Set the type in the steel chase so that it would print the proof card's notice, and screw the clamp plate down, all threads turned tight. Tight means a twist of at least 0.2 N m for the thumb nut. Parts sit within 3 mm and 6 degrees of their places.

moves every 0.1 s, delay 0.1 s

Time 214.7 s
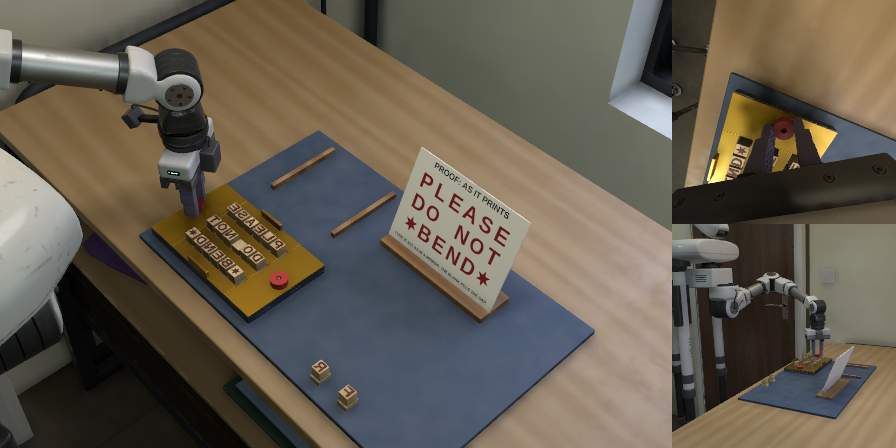C546 R449749503500600501531499595024e367665474

R500501500500564500500
R500501501500564499500
R500501501500564499500
R500501501501565499500
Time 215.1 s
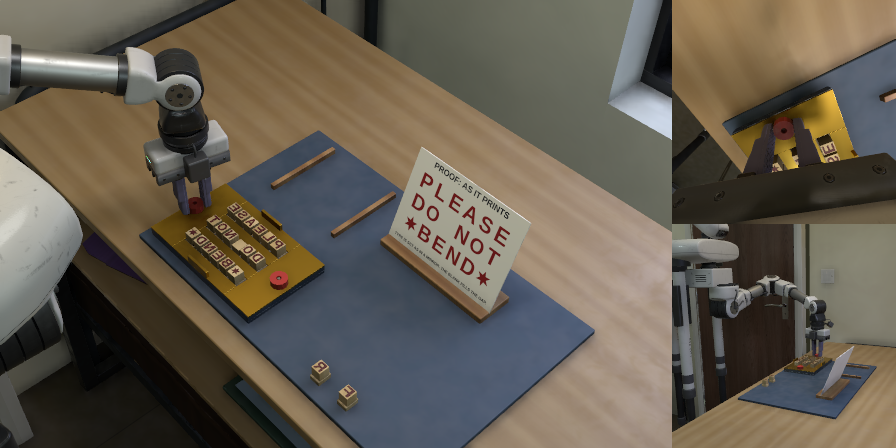C546 R449749503500600500596500528024e366669475

R501501501501565499500
R501501501501564500500
R501501501500564500500
R501501501500565499500e498512501
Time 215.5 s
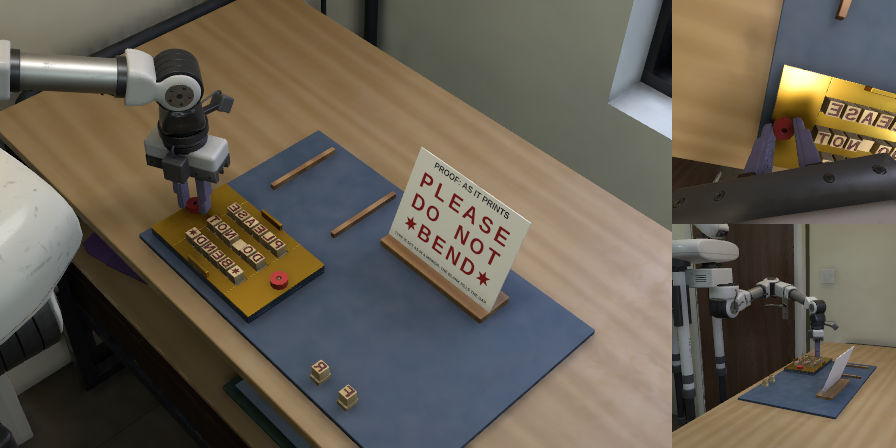C546 R449749503499600501583501445024e365671475

R501501501500565499500
R501501500500564499500
R501501500500564499500
R501501500500565499500
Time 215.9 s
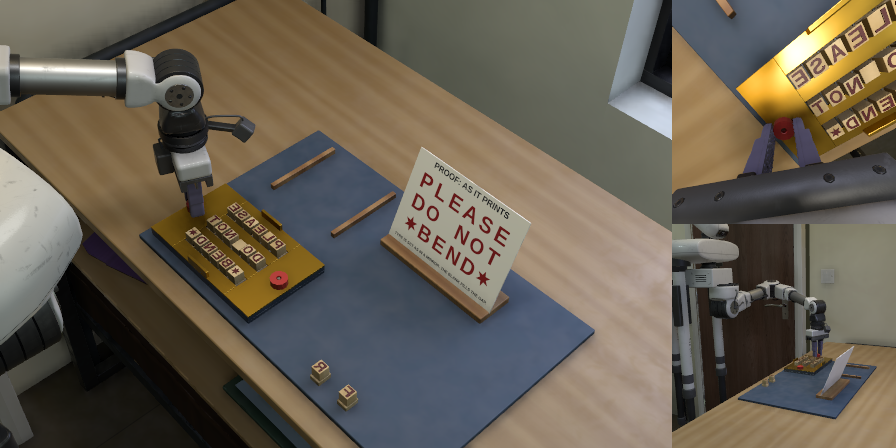C546 R449749503499600501522501402024e365674475

R501501500500565499500
R501501500500564499500
R501501500500564500500
R501501500500565500500
